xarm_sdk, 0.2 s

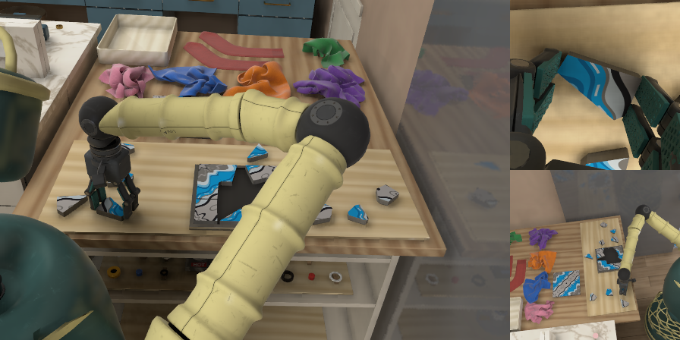R 418 257 855, 1 1 -100, -38 92 0, 71. Base. Camera -63 -492 1615, 64 47 -60, 63 -77 6
arm.set_servo_cartesian([417.9, 256.8, 855.3, 179.9, 0.6, -157.6])
arm.set_gripper_position(536)
base.move(0.0, 0.0, 0.0)

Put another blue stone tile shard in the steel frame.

arm.set_servo_cartesian([418.0, 256.9, 856.0, 179.8, 0.6, -157.6])
arm.set_gripper_position(466)
